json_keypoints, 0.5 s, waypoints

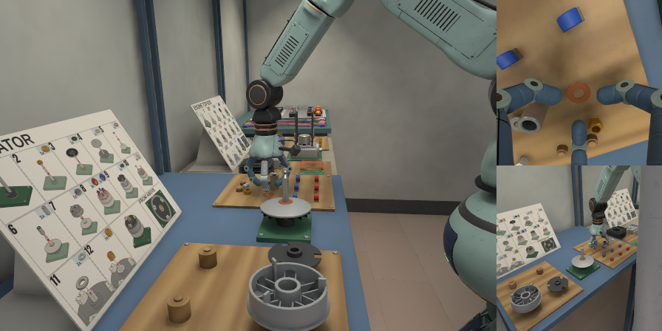R 507 -14 21, 0 0 -100, 64 77 0, 42, tips 0 -29 133, 25 14 132, -25 15 132. Base. Camera 97 789 342, 48 -83 -27, -87 -49 -4
{"arm": {"points": [506.9, -14.5, 141.1, 486.8, -38.1, 21.1, 526.7, 9.8, 21.2], "thumb": [0.0, -29.1, 132.6], "index": [25.5, 14.4, 132.3], "middle": [-25.2, 14.5, 132.5]}, "base": [0.0, 0.0, 0.000]}

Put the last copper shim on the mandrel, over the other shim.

{"arm": {"points": [506.4, -15.7, 119.7, 486.4, -39.3, -0.3, 526.3, 8.6, -0.2], "thumb": [0.0, -28.3, 132.5], "index": [24.8, 14.4, 132.2], "middle": [-25.0, 14.2, 132.4]}}
